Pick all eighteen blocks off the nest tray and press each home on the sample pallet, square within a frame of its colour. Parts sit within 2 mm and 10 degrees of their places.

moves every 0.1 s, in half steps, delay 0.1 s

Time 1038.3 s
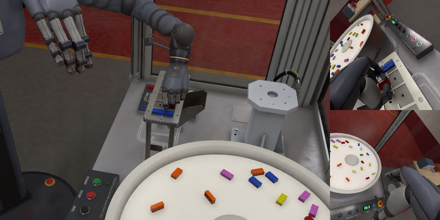C538 R461584395500600500567500426096t515488623i521606624m504606625r487607622l472604602e371569399 L513685487500600500519500598003t518467608i518441610m507455563r490457555l478458550e477640576

L493500502494500497500
L497490500499500499500
L503480497504500501500
L499490499501500501500
L493500502496500496500
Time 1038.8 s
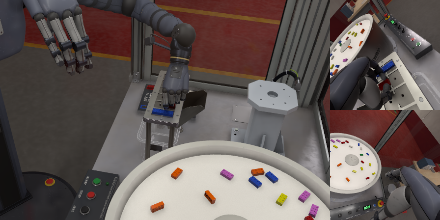C538 R461584395500600500567500426096t515488623i521606624m504606625r487607622l472604602e371569399 L513684487499600501519499598003t518467609i518442610m507455563r490457555l478458550e478640575

L497490500499500499500
L503480497504500501500
L499490499501500501500
L493500502494498497500
L497490500499498499500
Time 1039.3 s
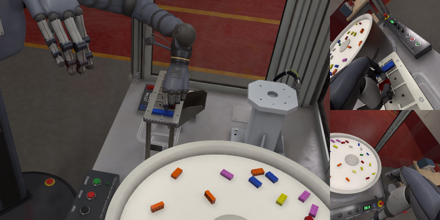C538 R461584395500600500567500426096t515488623i521606624m504606625r487607622l472604602e371569399 L513684487499600501519499598003t518467609i518442610m507455563r490457555l478458550e478640576

L503480497504500501500
L499490499
L493500502496500496500
L497490500499500499500
L503480497503500503500
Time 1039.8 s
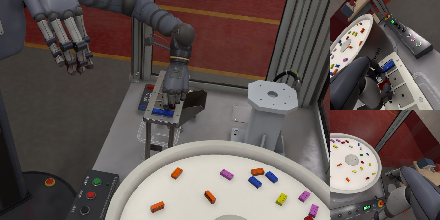C538 R461584395500600500567500426096t515488623i521606624m504606625r487607622l472604602e371569399 L513685487500600500519500598003t518467608i518442610m507455563r490457555l478458550e477640576

L499490499501500501500
L493500502496500496500
L497490500499500499500
L503480497504500501500
L499490499501500501500
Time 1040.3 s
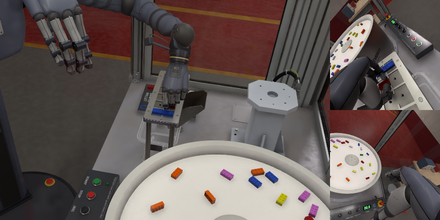C538 R461584395500600500567500426096t515488623i521606624m504606625r487607622l472604602e371569399 L513684487500600500519500598003t518466608i518441610m507455563r490457555l478458550e477640576

L493500502494500497500
L497490500499500499500
L503480497504500501500
L499490499501500501500
L493500502494498497500
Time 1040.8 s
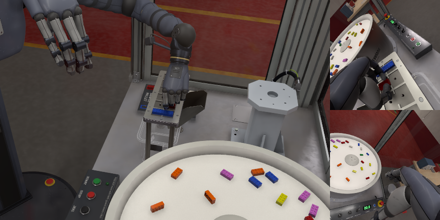C538 R461584395500600500567500426096t515488623i521606624m504606625r487607622l472604602e371569399 L513684487499600502519499598003t518467609i518442610m507455563r490457555l478458550e478640575

L497490500499498499500
L503480497504500501500
L499490499501500501500
L493500502496500496500e495488514
L497490500499500499500
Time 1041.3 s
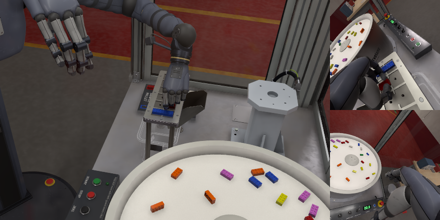C538 R461584395500600500567500426096t515488623i521606624m504606625r487607622l472604602e371569399 L513684487499600501519499598003t518467609i518442610m507455563r490457555l478458550e478640576

L503480497504500501500
L499490499501500501500
L493500502494500497500
L497490500499500499500
L503480497504500501500
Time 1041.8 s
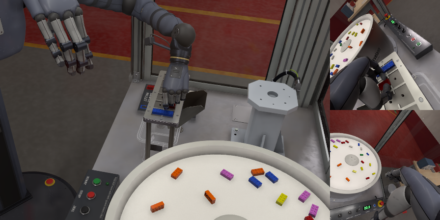C538 R461584395500600500567500426096t515488623i521606624m504606625r487607622l472604602e371569399 L513684487500600500519500598003t518467608i518441610m507455563r490457555l478458550e477639577

L499490499501500501500
L493502502494500497500
L497490500499500499500
L503480497504500501500
L499490499501500501500
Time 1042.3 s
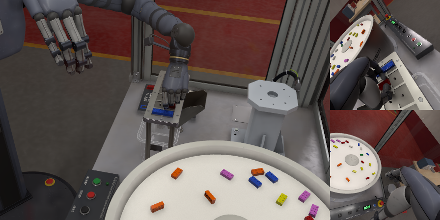C538 R461584395500600500567500426096t515488623i521606624m504606625r487607622l472604602e371569399 L513684487500600500519500598003t518466608i518441610m507455563r490457555l478458550e477639576

L493502502494498497500
L497490500499498499500
L503480497504500501500
L499490499501502501500
L493500502494500497500
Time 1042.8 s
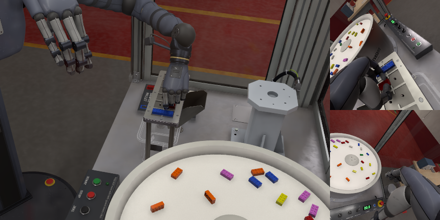C538 R461584395500600500567500426096t515488623i521606624m504606625r487607622l472604602e371569399 L513684487499600502519499598003t518467609i518442610m507455563r490457555l478458550e478639576

L497490500499500499500
L503480497504500501500
L499490499503500500500
L493502502496500496500
L497490500499500499500
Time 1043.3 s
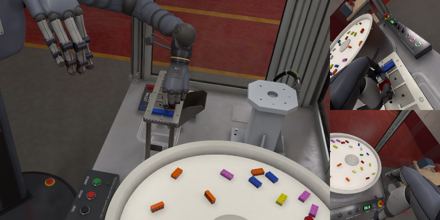C538 R461584395500600500567500426096t515488623i521606624m504606625r487607622l472604602e371569399 L513684487499600501519499598003t518467609i518442610m507455563r490457555l478458550e478639576

L504478496506500503500
L503484497503500503500
L500490500497498497500
hold
L500492500499500499500
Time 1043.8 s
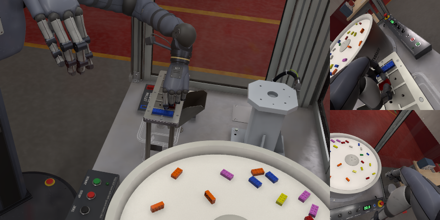C538 R461584395500600500567500426096t515488623i521606624m504606625r487607622l472604602e371569399 L513684487499600501519499598003t518467609i518442610m507455563r490457555l478458550e478639576

hold
hold
L496498502497500500500
L492502503496500499500
L497490500500500500500
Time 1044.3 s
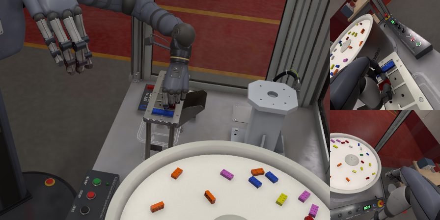C538 R461584395500600500567500426096t515488623i521606624m504606625r487607622l472604602e371569399 L513684487500600500519500598003t518467608i518442610m507455563r490457555l478458550e477639576

L503480497506500503500
L499490499503500500500
L493502502496498496500
L497490500499500499500
L503480497504500504500
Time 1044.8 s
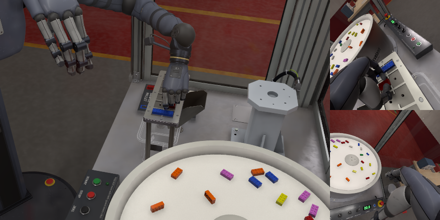C538 R461584395500600500567500426096t515488623i521606624m504606625r487607622l472604602e371569399 L513684487500600500519500598003t518467608i518441610m507455563r490457555l478458550e477639577

L499490499501500501500
L493502502496500496500
L497490500499500499500
L503480497504500501500
L499490499500500500500
